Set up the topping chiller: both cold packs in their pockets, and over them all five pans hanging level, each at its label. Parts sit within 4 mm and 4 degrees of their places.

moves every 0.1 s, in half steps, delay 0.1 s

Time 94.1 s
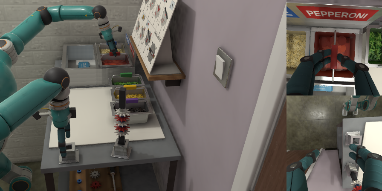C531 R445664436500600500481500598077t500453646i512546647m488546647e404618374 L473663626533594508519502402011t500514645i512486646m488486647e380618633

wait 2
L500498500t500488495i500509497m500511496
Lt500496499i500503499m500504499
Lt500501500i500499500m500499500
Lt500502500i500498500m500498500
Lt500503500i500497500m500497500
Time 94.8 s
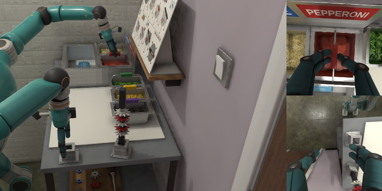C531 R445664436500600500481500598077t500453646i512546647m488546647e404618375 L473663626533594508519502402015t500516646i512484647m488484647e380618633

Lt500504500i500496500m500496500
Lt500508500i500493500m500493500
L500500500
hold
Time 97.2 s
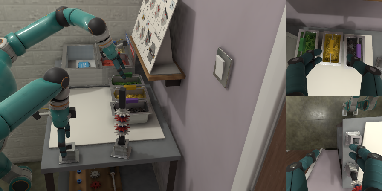C531 R445664436500600500481500598077t500453646i512546647m488546647e404618375 L487652542545589510520501402064t500541646i512461647m488460646e414608599

L517518403500500496500
L513520420
L509518441e517502449
L506514465
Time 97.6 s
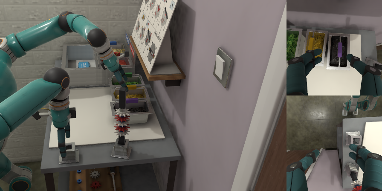C531 R445664436500600500481500598077t500453646i512546647m488546647e404618375 L490655523547588510520501402064t500541646i512461647m488460646e422609583

L503508481
L501504493
hold
hold
hold
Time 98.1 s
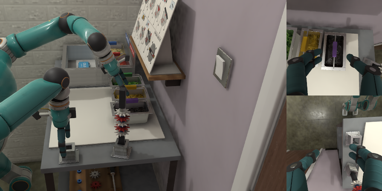C531 R445664436500600500481500598077t500453646i512546647m488546647e404618375 L491657520547588510519500402064t500541646i512461647m488460646e424609578

hold
L506514499499502498500t500491500i500508500m500508500
L513530501t500488500i500512500m500512500
L520546502500502500500t500488499i500512499m500512500
L523552503500502500500t500487499i500513499m500512500
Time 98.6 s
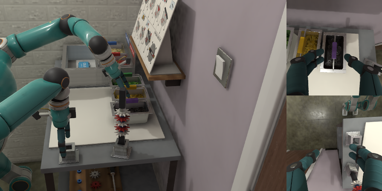C531 R445664436500600500481500598077t500453646i512546647m488546647e404618374 L494663520548587509518500402044t500531646i512470647m488469647e425612578

L520550502t500487500i500512500m500512500
L517538504t500488500i500511500m500512500
L510526502t500489500i500511500m500512500
L504514500t500495500i500505500m500505500
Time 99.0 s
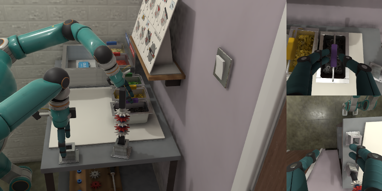C531 R445664436500600500481500598077t500453646i512546647m488546647e404618374 L497671520548587509518500402020t500518646i512481647m488481647e427617578

L503506501t500496500i500505500m500505500
Lt500495498i500504499m500504499
Lt500484492i500512495m500512495
Lt500476486i500518491m500519491
Lt500478488i500517492m500517492
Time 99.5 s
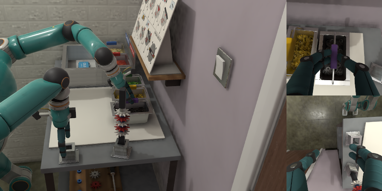C531 R445664436500600500481500598077t500453646i512546647m488546647e404618374 L498672520548587508518500402010t500513645i512486646m488486646e427618578

Lt500479489i500516493
L500496500t500478489i500517493m500518493
L500480500t500477488i500518492m500518492
L498456501
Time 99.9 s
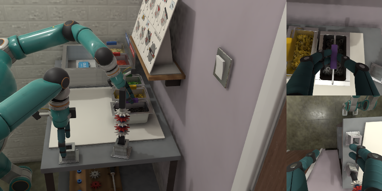C531 R446664436500600500481500598077t500453646i512546647m488546647e404618374 L498671520548588509518500402010t500513645i512486646m488486646e427617578

L493424509
L486402519
L479398533
L472408547
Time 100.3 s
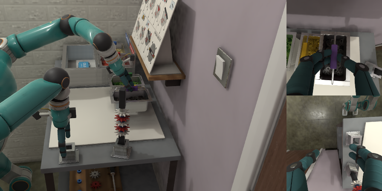C531 R445664436500600500481500598077t500453646i512546647m488546647e404618374 L495653524548587509518500402010t500513645i512486646m488486646e423609581

L464420564t500478489
L458432575e457468567
L454446584e451474574
L451456587e447482578
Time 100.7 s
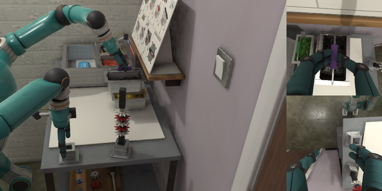C531 R445664436500600500481500598077t500453646i512546647m488546647e404618374 L487638540548587508518500402010t500513645i512486646m488486646e414602594

L450464591e443492579
L449470594e440496577
L449478592499500503500
L449478592
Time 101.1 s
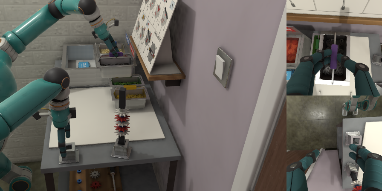C531 R445664436500600500481500598077t500453646i512546647m488546647e404618374 L477632557548587508518500402010t500513645i512486646m488486646e405601607

L448484595
L447486598
L448490595
L448492595
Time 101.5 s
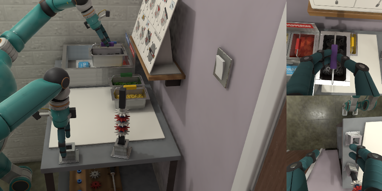C531 R445664436500600500481500598077t500453646i512546647m488546647e404618374 L464629581548588508518499402010t500513645i512486646m488486646e386605625

L448494595e418518547
L446496596e415520541
L448498595e421524534
L448500595e422524527
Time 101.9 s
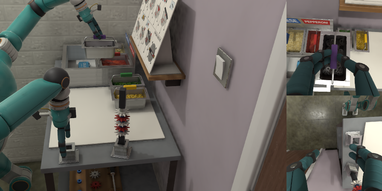C531 R445664436500600500481500598077t500453646i512546647m488546647e404618374 L453628601548588508518499402010t500513645i512486646m488486646e368610633

L448498595
L448498595
L448500595498500501500
L449504592
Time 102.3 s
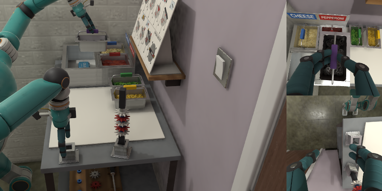C531 R445664436500600500481500598077t500453646i512546647m488546647e404618374 L442628622547588508518499402010t500513645i512486646m488486646e352615637

L448508595
L449512592
L449518592
L450524591
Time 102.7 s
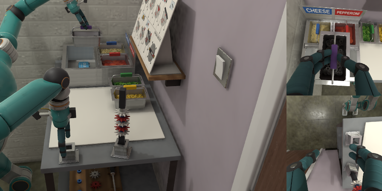C531 R445664436500600500481500598077t500453646i512546647m488546647e404618374 L432631640547588507518499402010t500513645i512486646m488486646e341619638

L451530589e455524498
L454534585
L461532571
L470528552
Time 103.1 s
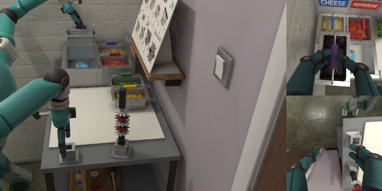C531 R445664436500600500481500598077t500453646i512546647m488546647e404618374 L420639661547588508518499402010t500513645i512486646m488486646e330624637

L480516530
L490508517
hold
hold
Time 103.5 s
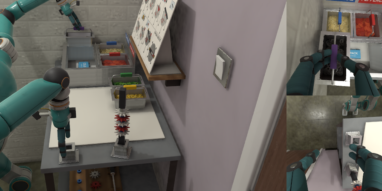C531 R445664436500600500481500598077t500453646i512546647m488546647e404618374 L418642666547588508518499402010t500513645i512486646m488486646e328625636

hold
hold
hold
L500514500502500499500t500479489
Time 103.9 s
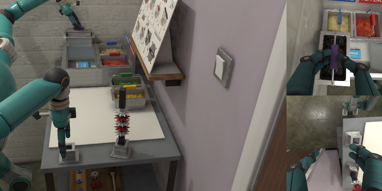C531 R445664436500600500481500598077t500453646i512546647m488546647e404618374 L418642665547588508518499402010t500513645i512486646m488486646e328625636

L500534500504498498500
L498550501
L498558501504498500500
L498558501e481514495
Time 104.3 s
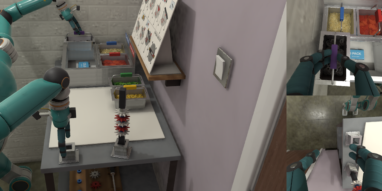C531 R445664436500600500481500598077t500453646i512546647m488546647e404618374 L418652666547588511519502402010t500513645i512486646m488486646e323626635

L497552499
L499540498
L501528497
L502520499
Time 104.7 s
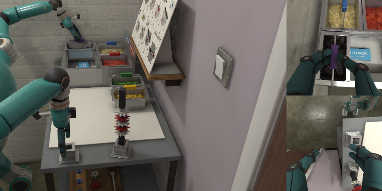C531 R445664436500600500481500598077t500453646i512546647m488546647e404618374 L418661666547588512519503402010t500513645i512486646m488486646e321628634

L503512501
hold
L500500500
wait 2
L500502500t500489496i500509497m500510497
L500500500t500501500i500501500m500501500
Lt500502500i500499500m500499500
Lt500502500i500497500m500497500
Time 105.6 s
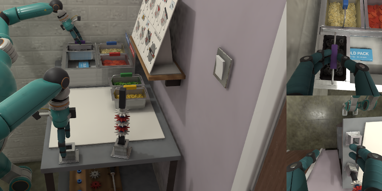C531 R445664436500600500481500598077t500453646i512546647m488546647e404618374 L418663666547587512519503402013t500515645i512485647m488485647e321628634

Lt500503500i500496500m500496500
Lt500507500i500493500m500493500
Lt500507500
hold
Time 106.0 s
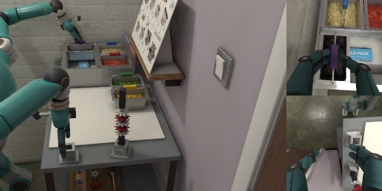C531 R445664436500600500481500598077t500453646i512546647m488546647e404618374 L418663666547587512519503402023t500520645i512480646m488480647e321628634

Li500498500m500498500
L500492500t500506500i500494500m500494500
L501474497t500514500i500486500m500486500
L509458485t500517500i500483500m500483500
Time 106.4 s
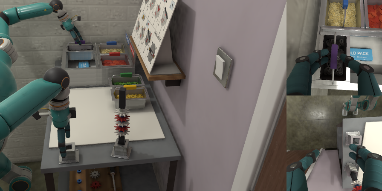C531 R445664436500600500481500598077t500453646i512546647m488546647e404618374 L418662666547587512519503402031t500524645i512477647m488477647e321628634

L525452457
L539458430499500498500i500493500e530494509
L550470415e537492510
L556482408499502498500m500499500e542488510
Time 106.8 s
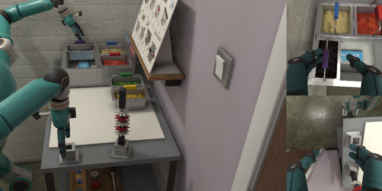C531 R445664436500600500481500598077t500453646i512546647m488546647e404618375 L423653657547587511519502402062t500540645i512461647m488461647e325626635

L555492406e545482509
L555496406499502498500e549480507
L555498406e555480506
L555500406499502498500e563482505
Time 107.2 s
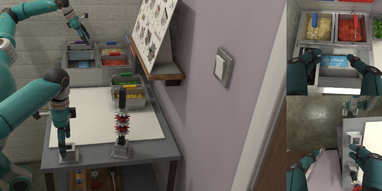C531 R445664436500600500481500598077t500453646i512546647m488546647e404618375 L435651637549587511518502402064t500541645i512460647m488460647e335622637

L557500405498502496500
L556500408
L556500408
L556500404501502497500
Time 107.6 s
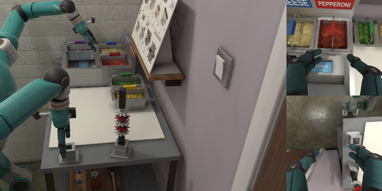C531 R445664436500600500481500598077t500453646i512546647m488546647e404618375 L449651614550586509517501402064t500541645i512460647m488460647e354617638

L556500404e586474482
L556498408498502496500
L556498408498502496500
L555502406
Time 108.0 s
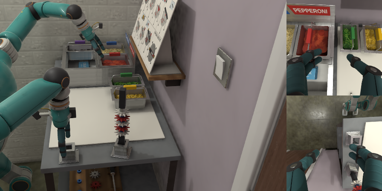C531 R445664436500600500481500598077t500453646i512546647m488546647e404618375 L460650596552585509516501401064t500541645i512460647m488460647e369613634

L555504406501502497500
L556506408e583482451
L555510406e582482442
L555512406499500498500e579488437
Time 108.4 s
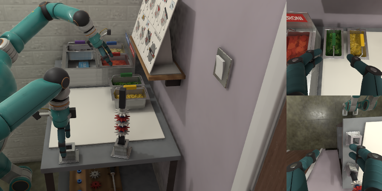C531 R445664436500600500481500598077t500453646i512546647m488546647e404618375 L473652573553584508515500401064t500541645i512460647m488460647e393608622

L554516409
L551518417499502498500
L540518432
L528514453
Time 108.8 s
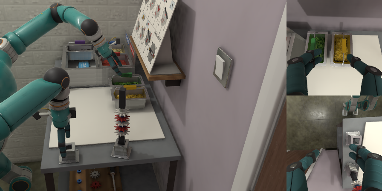C531 R445664436500600500481500598077t500453646i512546647m488546647e404618375 L483655556553584508515500401064t500541645i512460647m488460647e405608611

L516510471
L509506485
hold
hold
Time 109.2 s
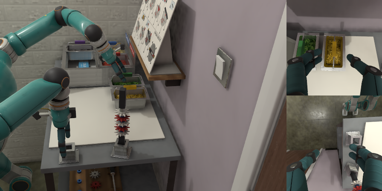C531 R445664436500600500481500598077t500453646i512546647m488546647e404618375 L488657549554584508514500401064t500541645i512460647m488460647e411609605

hold
hold
hold
L505514502t500493500i500507500m500507500
L512530503500498500500t500488500i500512500m500512500
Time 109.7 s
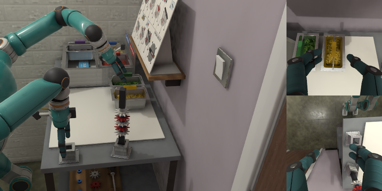C531 R445664436500600500481500598077t500453646i512546647m488546647e404618375 L488657549554584507514500401064t500541645i512460647m488460647e411609605

L521548504t500488500i500512500m500512500
L523554503t500488500i500512500m500512500
L521548504t500488500i500512500m500512500e513520494
L516538502t500488500i500512500m500512500e507512497
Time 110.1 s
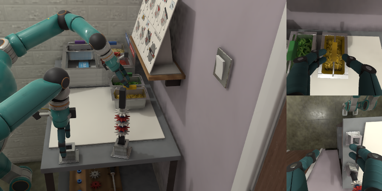C531 R445664436500600500481500598077t500453646i512546647m488546647e404618374 L493669550554584508515500401032t500525645i512476647m488476647e414615604

L512524502t500488500i500512500m500513500
L505514502t500496499i500504499m500504499
L503506501t500486495i500512496m500512496
Lt500496499i500503499m500504499
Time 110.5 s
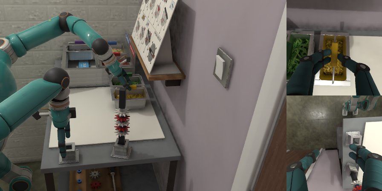C531 R445664436500600500481500598077t500453646i512546647m488546647e404618374 L494672550554584508515500401013t500515645i512485646m488485646e415616604

Lt500487495i500510497m500511497
Lt500477488i500518492m500519492
Lt500472484i500523490m500523489
Lt500474486i500521491m500521490
L500498500t500475487i500519492m500520491
L498482501t500476487
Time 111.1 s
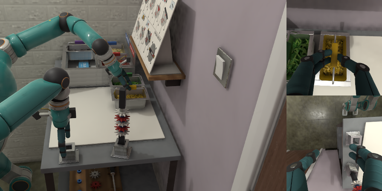C531 R445664436500600500481500598077t500453646i512546647m488546647e404618374 L494672550554584508515500401010t500514644i512487646m488487646e415616604

L499458503i500518492
L496426506t500477488m500519492
L488404512
L475400524
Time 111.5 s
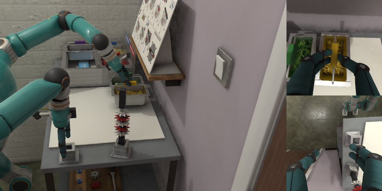C531 R446664436500600500481500598077t500453646i512546647m488546647e404618375 L494662551554584508515500401010t500514644i512487646m488487646e412611604

L468404536i500518492m500518492
L457420551t500478489e449466538
L448434562
L440446572500498500500i500517492
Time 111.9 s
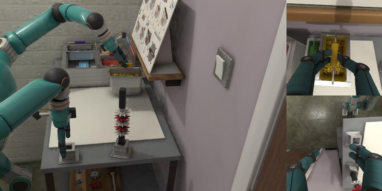C531 R446664436500600500481500598077t500453646i512546647m488546647e404618374 L488645558554584508515500401010t500514644i512487646m488487646e405605609

L437458576
L436468578
L434478579
L433482582500498500500
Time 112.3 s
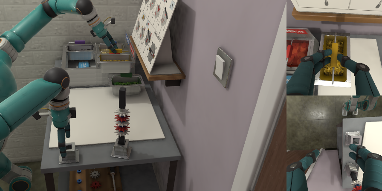C531 R445664436500600500481500598077t500453646i512546647m488546647e404618374 L473635576554584508516500401010t500514644i512487646m488487646e386605624

L431486582
L433490582
L433494582
L433498582501498502500
